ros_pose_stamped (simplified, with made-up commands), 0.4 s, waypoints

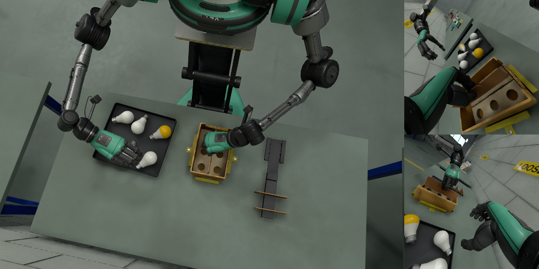R 492 -204 1030, 10 36 -93, 24 89 37, 64, tips 15 7 125, 21 86 126, 4 87 125, -12 87 122, -28 89 109. L 406 68 955, 21 -5 -98, -1 100 -5, 0, tips 15 -40 124, 24 -53 126, 6 -54 125, -11 -43 56, -22 -42 51. Base. Camera 651 85 1941, -28 -6 -96, -20 98 -1
right_pose: {position: {x: 0.4920, y: -0.2035, z: 1.0299}, orientation: {x: 0.130, y: 0.973, z: 0.189, w: 0.027}}
right_gripper: {position: 0.0638}
right_thumb: {thumb_x: 0.0150, thumb_y: 0.0075, thumb_z: 0.1245}
right_index: {index_x: 0.0210, index_y: 0.0859, index_z: 0.1257}
right_middle: {middle_x: 0.0041, middle_y: 0.0867, middle_z: 0.1254}
right_ring: {ring_x: -0.0124, ring_y: 0.0873, ring_z: 0.1217}
right_little: {little_x: -0.0276, little_y: 0.0888, little_z: 0.1093}
left_pose: {position: {x: 0.4059, y: 0.0678, z: 0.9546}, orientation: {x: -0.008, y: 0.994, z: -0.026, w: 0.104}}
left_gripper: {position: 0.0000}
left_thumb: {thumb_x: 0.0149, thumb_y: -0.0401, thumb_z: 0.1240}
left_index: {index_x: 0.0236, index_y: -0.0533, index_z: 0.1255}
left_middle: {middle_x: 0.0059, middle_y: -0.0538, middle_z: 0.1252}
left_ring: {ring_x: -0.0106, ring_y: -0.0433, ring_z: 0.0556}
left_little: {little_x: -0.0222, little_y: -0.0420, little_z: 0.0509}
base: {forward: 0.0000, left: 0.0000, turn_left: 0.000}

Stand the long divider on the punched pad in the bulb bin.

right_pose: {position: {x: 0.4914, y: -0.2040, z: 1.0301}, orientation: {x: 0.130, y: 0.973, z: 0.189, w: 0.027}}
right_gripper: {position: 0.0642}
right_thumb: {thumb_x: 0.0152, thumb_y: 0.0068, thumb_z: 0.1244}
right_index: {index_x: 0.0210, index_y: 0.0857, index_z: 0.1256}
right_middle: {middle_x: 0.0041, middle_y: 0.0865, middle_z: 0.1253}
right_ring: {ring_x: -0.0124, ring_y: 0.0872, ring_z: 0.1217}
right_little: {little_x: -0.0275, little_y: 0.0897, little_z: 0.1089}
left_pose: {position: {x: 0.4059, y: 0.0678, z: 0.9446}, orientation: {x: -0.008, y: 0.994, z: -0.019, w: 0.110}}
left_thumb: {thumb_x: 0.0162, thumb_y: -0.0513, thumb_z: 0.1201}
left_index: {index_x: 0.0219, index_y: -0.0469, index_z: 0.1227}
left_middle: {middle_x: 0.0053, middle_y: -0.0483, middle_z: 0.1224}
left_ring: {ring_x: -0.0108, ring_y: -0.0437, ring_z: 0.0554}
left_little: {little_x: -0.0217, little_y: -0.0419, little_z: 0.0509}
base: {forward: 0.0005, left: -0.0003, turn_left: 0.000}
